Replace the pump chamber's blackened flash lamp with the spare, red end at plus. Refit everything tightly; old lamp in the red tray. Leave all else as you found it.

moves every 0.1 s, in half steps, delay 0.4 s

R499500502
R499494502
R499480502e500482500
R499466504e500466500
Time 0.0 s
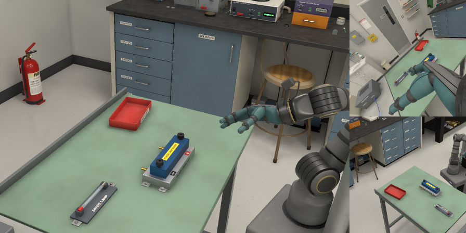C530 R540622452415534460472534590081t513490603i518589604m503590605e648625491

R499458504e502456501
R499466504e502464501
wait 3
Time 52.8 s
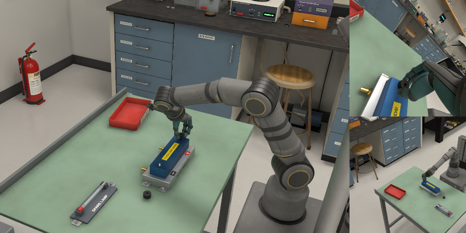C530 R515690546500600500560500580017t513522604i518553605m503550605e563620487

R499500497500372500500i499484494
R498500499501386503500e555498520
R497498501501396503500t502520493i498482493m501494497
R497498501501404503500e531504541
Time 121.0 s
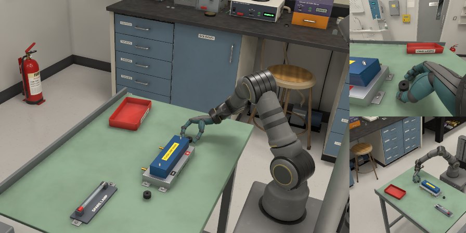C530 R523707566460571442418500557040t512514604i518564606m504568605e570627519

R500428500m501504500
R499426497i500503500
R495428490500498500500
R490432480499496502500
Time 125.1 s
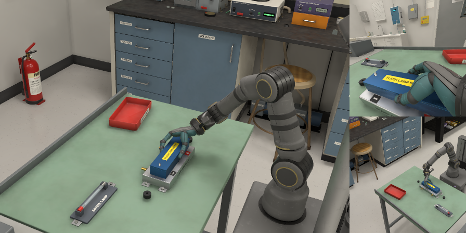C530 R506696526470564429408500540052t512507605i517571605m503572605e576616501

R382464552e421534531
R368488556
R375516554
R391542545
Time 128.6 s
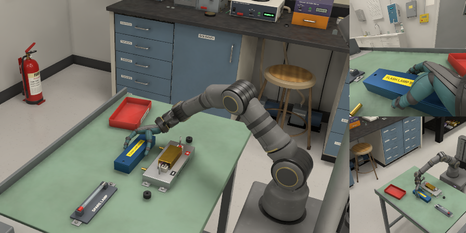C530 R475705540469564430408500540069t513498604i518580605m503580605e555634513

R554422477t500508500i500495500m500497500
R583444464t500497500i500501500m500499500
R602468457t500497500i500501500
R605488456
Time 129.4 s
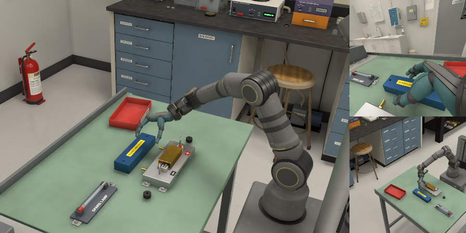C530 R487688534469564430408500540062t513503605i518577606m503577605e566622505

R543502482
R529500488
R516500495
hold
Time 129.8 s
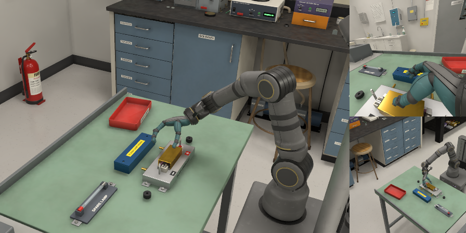C530 R501688528469564430408500540063t513502605i518577606m503577605e576616500

R502500501500498500500
hold
hold
R500516500
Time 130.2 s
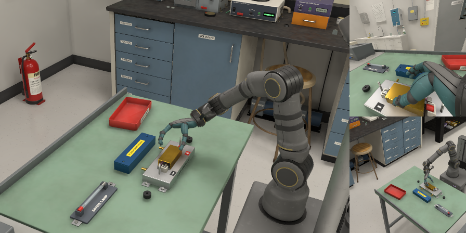C530 R506688526469564430408500540063t513502605i518577606m503577605e580614498

R500534500
R499548502
R499550502t500501500i500499500m500497500e466514514
R499544502t500503500i500497500m500495500
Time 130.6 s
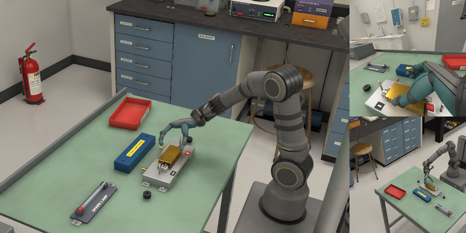C530 R506688526470564429408500539063t513502605i518577606m503577605e580614498

R500534500
R500522500t500504500i500497500m500495500
Ri500497500m500495500
Rt500503500m500495500
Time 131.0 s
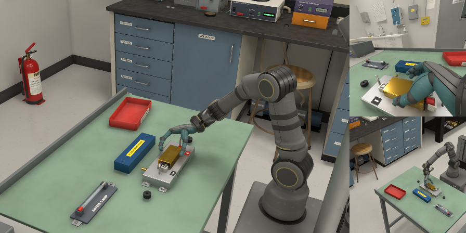C530 R506695526470564429408500539061t513502605i518577606m503576605e577616501

Rt500503500i500497500m500495500
Rt500503500i500497500m500495500
Rt500504500m500500499
Ri500497500m500501500
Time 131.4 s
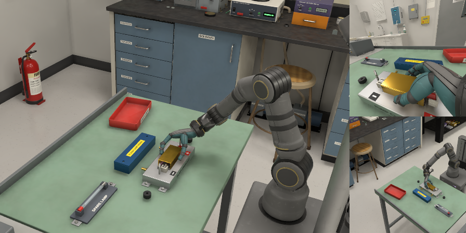C530 R506699526470564429408500539053t513506605i518573606m503570605e574617502

Rt500504500i500496500
Rt500504500i500496500
Rt500500499i500500499
Rt500507499i500496499m500497499
Rt501514498i500491499m500494499
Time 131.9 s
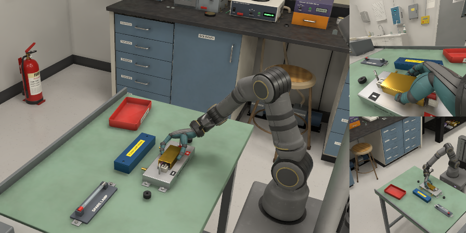C530 R506699526470564429408500539046t513510605i518569606m503569605e574617502

R499488502t501519497i500487499m500493499
R499466502
R510444501t501520496i499486498m500492498
R532428500t502520496
R565432500
R603454500i500487498m501493499
R628480499
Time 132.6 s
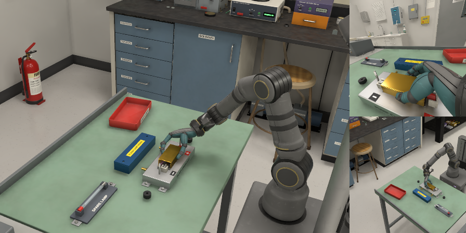C530 R506697526470564429408500539042t512513604i518567605m503568605e574617501

R635502499
R620522499
R595546499
R566566498
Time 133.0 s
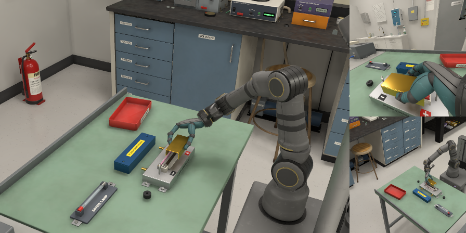C530 R514687526469564430408499540042t513513604i517567605m503567605e585613496

R538576500
R516574501
R506566500
R502552501
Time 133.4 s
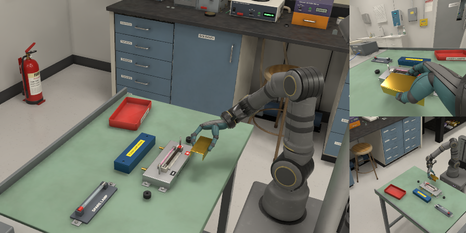C530 R534689526469564430408499540042t513513604i518567606m504567605e592612494

R500540500
R499526502
hold
hold
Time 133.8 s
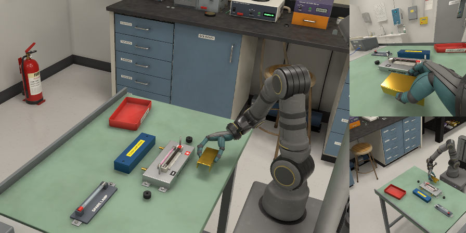C530 R539701526470564429408500539042t513513604i518567606m504567605e585614501

hold
R500500500
hold
Rt502515498i499490499m500494499
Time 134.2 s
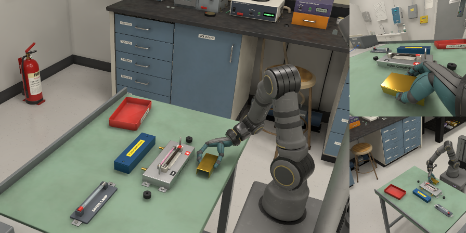C530 R539706526470564429408500539042t513513604i518567606m504567605e581616505

Rt501505500i500497500m500498500
Rt500499500i500501500m500501500
Ri500501500m500502500
Rt500499500i500502500m500502500
Rt500498500i500502500m500503500
Rt500494500i500506500m500505500
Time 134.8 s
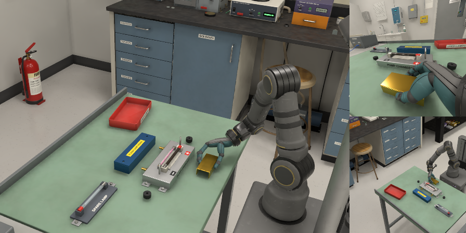C530 R539706526470564429408500539043t513512605i518567606m504567605e581616505

Rt500492500i500507500m500506500
Rt500494500i500505500
hold
hold
hold
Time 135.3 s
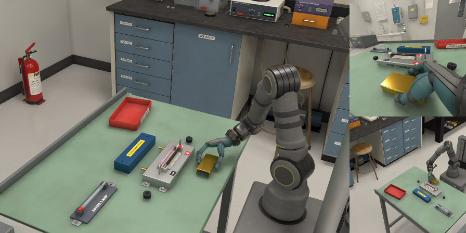C530 R539706526470564429408500539053t513507605i518572606m504572606e581616505

R499496502
R499482502
R500464500t500502500i500499500m500497500
R500448500t500508500i500493500m500492500
R498440499t500512500i500490500m500488500
R494440500t500511500i500490500m500488500
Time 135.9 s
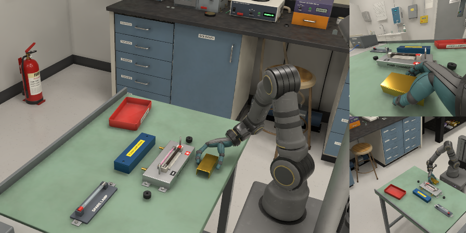C530 R539706526470564429408500539060t513503605i518576606m504576606e581616505

R485440500503500499500t500511500i500489500m500488500
R471448499515500492500t500510500i500488500m500494500
R459458497530500486500t500509500i500493500m500494500
R447472495542500482500t500504500i500495500m500496500
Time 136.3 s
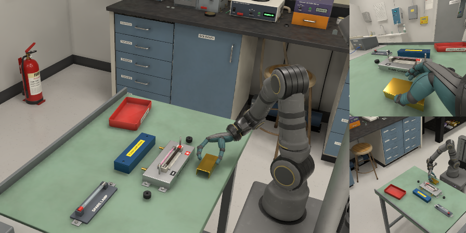C530 R539700526470564430408500539048t513509605i518570606m504569606e586613500

R439482493549500480500t500500499i500497499m500499499
R435488494549500480500t500504499i499495499m500498499
R435492494549500480500t499502500i500499500m500499500
R435494494548500482500t500503500i500498500m500498500
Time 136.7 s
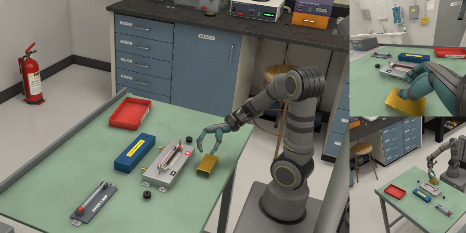C530 R535691526472569434408500539024t513521605i518557606m504558606e594611492

R433496493548500482500t500508498i500495498m500497499
R433496493548500482500t500499500i500501500m499500500
R433498493548502482500m500501500
R435504492549502480500t500496501
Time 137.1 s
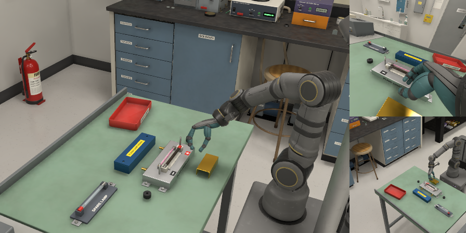C530 R526690525481587454408501539017t513524604i518553605m504555605e601611486

R439514493546500481500
R452528493533500488500
R468540496
R484544499
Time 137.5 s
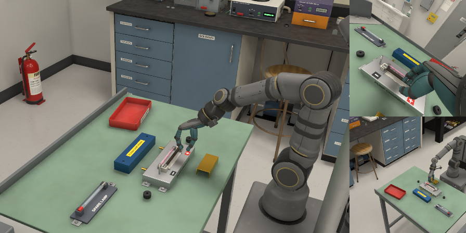C530 R516690525492597478408501539015t513526604i518553605m503554605e601611484

R494540500t500503500i500497500m500498500
R499528502t500505500i500495500m500496500
Ri500495500m500496500
Rt500504500i500495500m500496500
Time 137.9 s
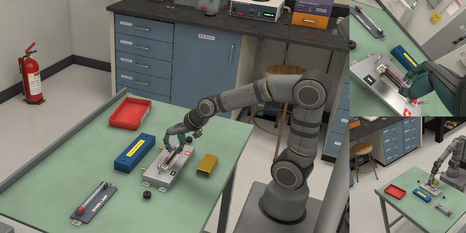C530 R508693524500600499408500540018t513524604i518554605m504555605e595611484

Rt500504500i500494500m500496500
Rt500501500i500499500m500496500
Ri500497499m499500500
Rt500506498i499494498m500499499
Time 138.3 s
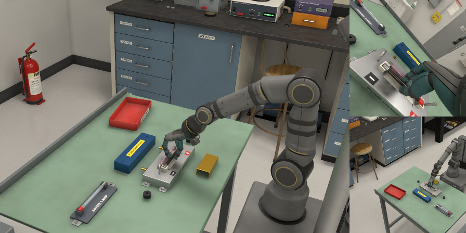C530 R507698524500600500408500539010t513528604i518550605m504552605e592611486

Rt501511496i499491497m500498498
Rt501514495i499489496m501496498
hold
hold
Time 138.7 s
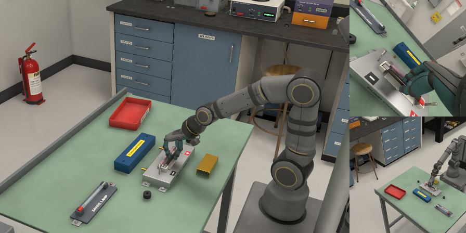C530 R507699524500600500408500540008t513529605i518549606m503549605e592611486

hold
hold
R499480502
R499458504
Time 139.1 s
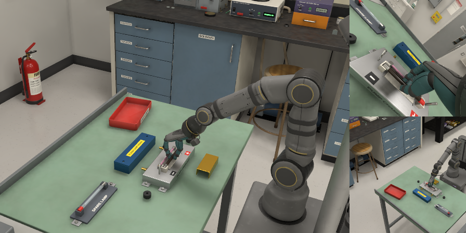C530 R507699524500600500408500540005t513531604i518548606m504549605e592611486

R489436520502500501500
R478430541503502503500
R461446576504506506500
R448472603506510508500
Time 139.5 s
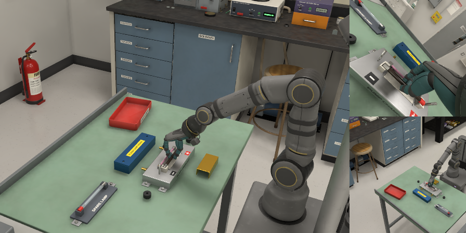C530 R507698524500600500408500540005t513531604i518548606m504549605e592611486

R439492623505512510500
R435504630507512511500
R434508632506512513500
R434510634506512513500
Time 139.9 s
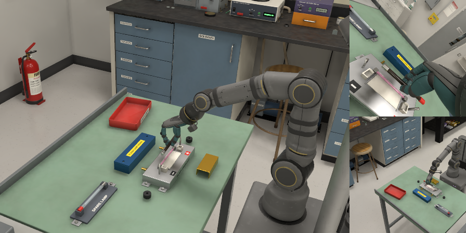C530 R504688531498600501409498541005t513531604i518548606m504549605e593611486

R434510634506512513500
R434510634506512513500
R434512634506512513500
R432514632508512513500
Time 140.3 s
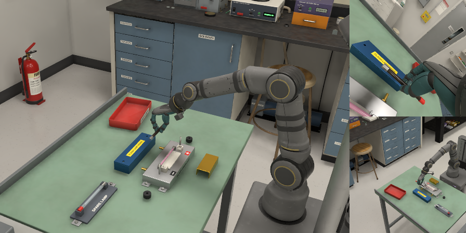C530 R495688549494600504412493546005t513531604i518548606m504549605e581613496

R435518628508512513500
R438522621509512511500
R444524610507512511500
R450524597508510509500
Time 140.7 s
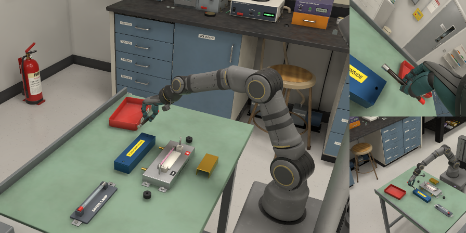C530 R483689573487599508416485552005t513531604i518548606m504549605e570621508

R457520581506508508500
R465518569504506506500
R475514553504506506500
R481510538
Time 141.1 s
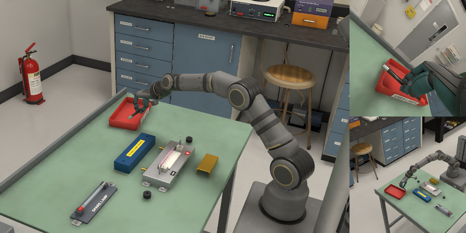C530 R474692590483598512420479556005t513531604i518548606m504549605e560634520

R489506522
R494502511t503512496
hold
hold
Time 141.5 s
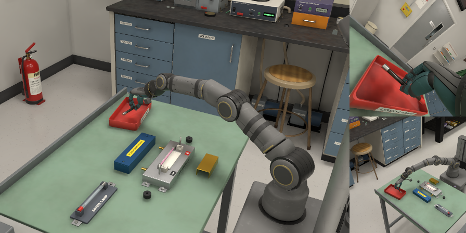C530 R467696603480597515423475559005t513531604i518548606m504549605e554648526

hold
hold
hold
hold
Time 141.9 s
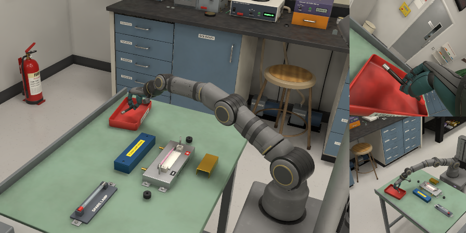C530 R466696605480597516424474559005t513531604i518548606m504549605e552653528

R501498498
hold
hold
R500498500
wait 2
R499516504496500494500
